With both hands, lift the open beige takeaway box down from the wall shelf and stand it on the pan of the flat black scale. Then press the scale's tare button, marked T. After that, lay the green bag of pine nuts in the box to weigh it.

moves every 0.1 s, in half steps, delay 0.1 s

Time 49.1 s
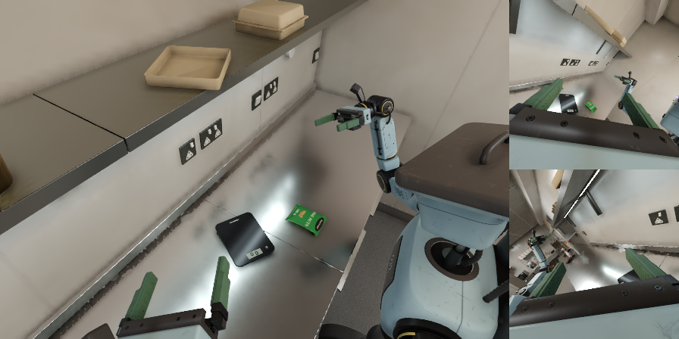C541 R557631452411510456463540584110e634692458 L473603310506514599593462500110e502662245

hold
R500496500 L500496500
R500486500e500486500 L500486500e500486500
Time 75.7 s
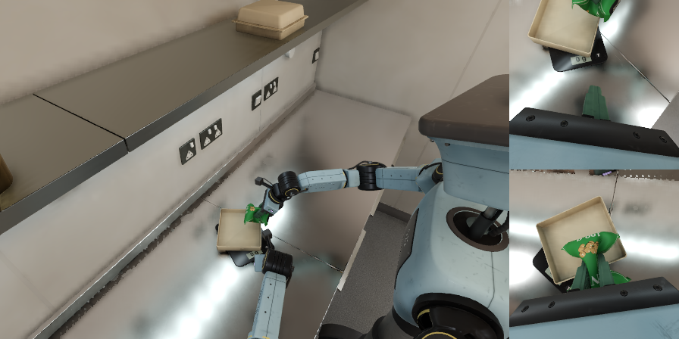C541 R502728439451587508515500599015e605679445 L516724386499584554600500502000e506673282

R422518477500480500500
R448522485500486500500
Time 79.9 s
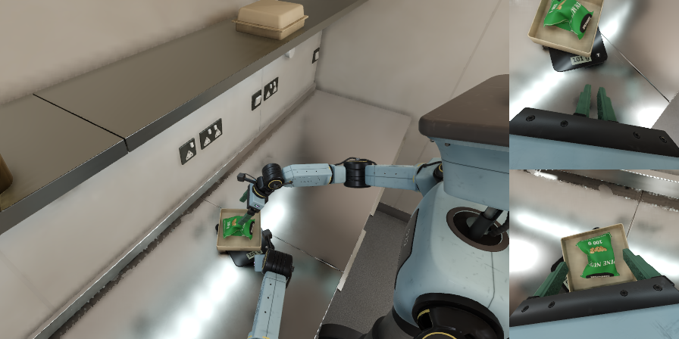C541 R489719435450587501501499600101e591673442 L516724386499584554600500502021e506673282

L500500500500500500540
L500500500500500500538
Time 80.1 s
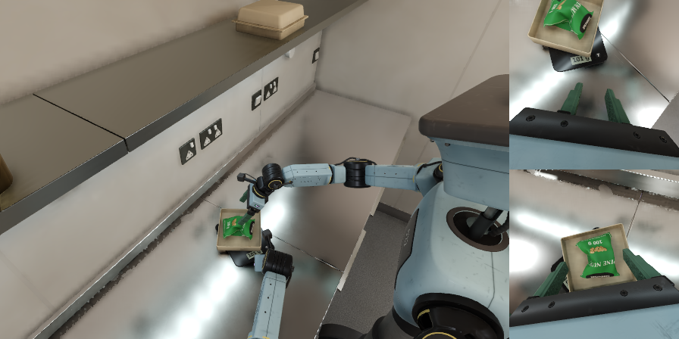C541 R489719435450587501501499600101e591673442 L516724386499584554600500502049e506673282

hold
hold
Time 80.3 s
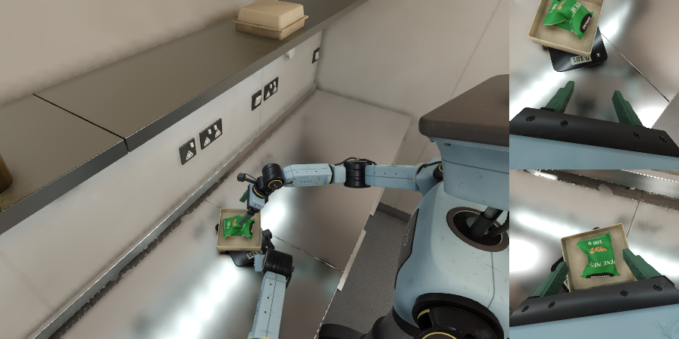C541 R489719435450587501501499600101e591673442 L516724386499584554600500502078e506673282

hold
hold
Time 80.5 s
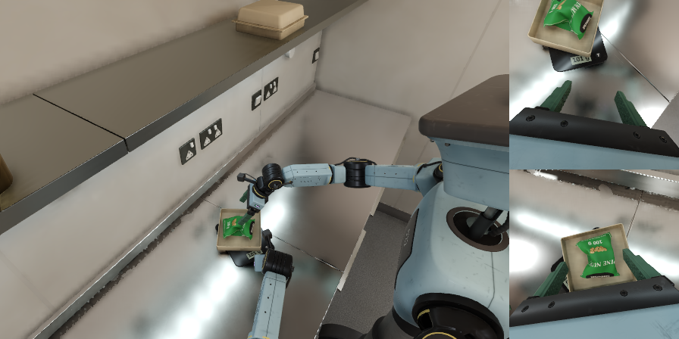C541 R489719435450587501501499600101e591673442 L516724386499584554600500502080e506673282

hold
hold
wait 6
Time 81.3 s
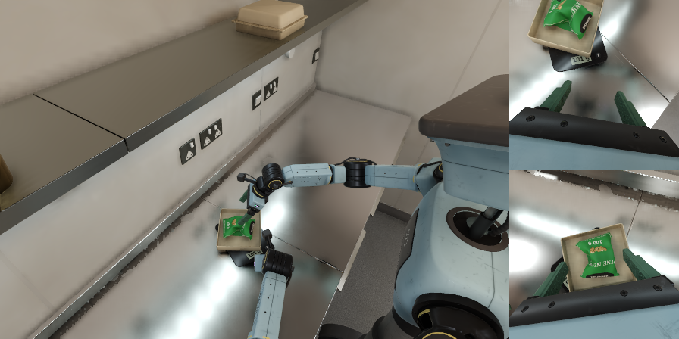C541 R489719435450587501501499600101e591673442 L516724386499584554600500502080e506673282

hold
hold
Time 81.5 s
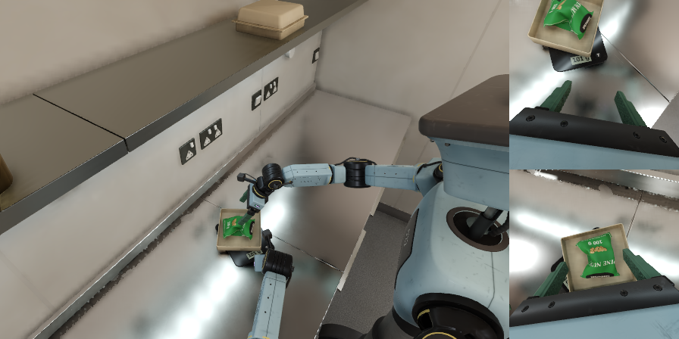C541 R489719435450587501501499600101e591673442 L516724386499584554600500502080e506673282

hold
hold
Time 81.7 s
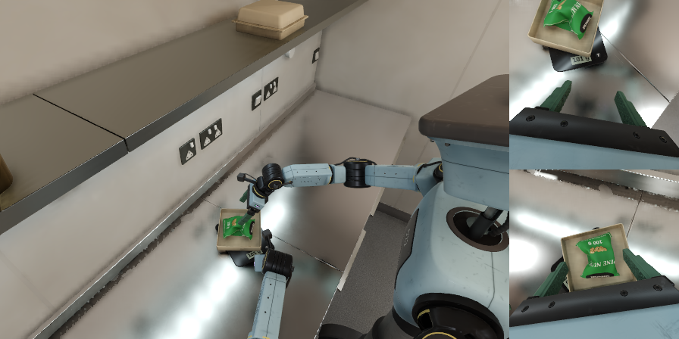C541 R489719435450587501501499600101e591673442 L516724386499584554600500502080e506673282

hold
hold
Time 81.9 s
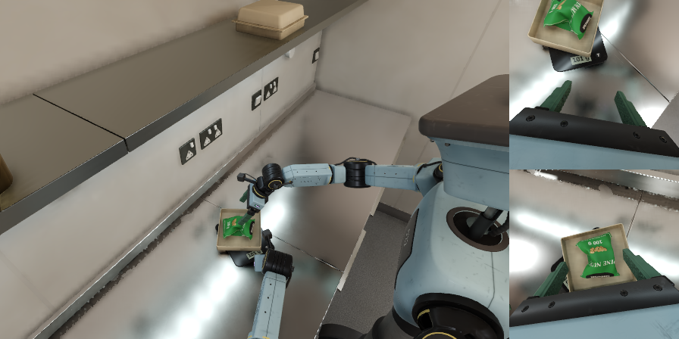C541 R489719435450587501501499600101e591673442 L516724386499584554600500502080e506673282

done
